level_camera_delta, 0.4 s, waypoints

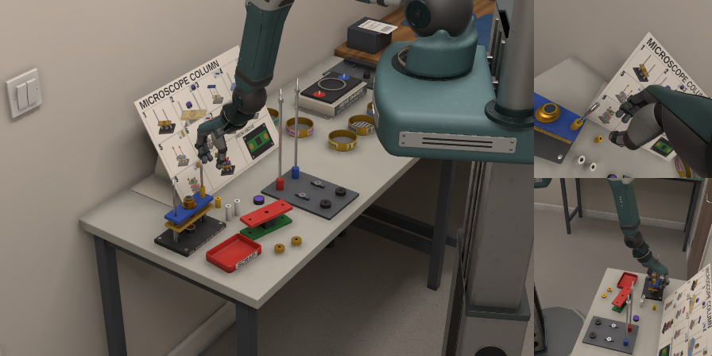R -129 1072 1805, 0 100 0, -70 -1 72, 27, tips 15 26 124, 24 68 125, 6 68 125. Base. Camera 1220, 0 53 85, 100 0 0

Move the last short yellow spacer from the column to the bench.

R477445442500489500501t500500500i500500500m500501500 B500500500
